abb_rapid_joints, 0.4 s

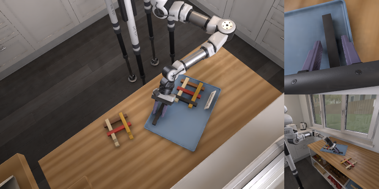R joints -25 87 96 121 124 50 -43, 646 -382 24, 31 -63 -71, -90 -44 0, 38. Torso joints 628. Base. Camera 1024 -606 1092, -43 19 -88, 60 79 -13
MoveAbsJ [-25.1,87.1,95.6,120.9,124.4,50.4,-43.3], vmax, fine, tool0;
g_MoveTo 38.0;
Set_torso [627.9];
Set_base [0.0,0.0,0.0];

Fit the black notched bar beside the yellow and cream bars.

g_MoveTo 15.0;
Set_base [0.0,-0.1,0.0];
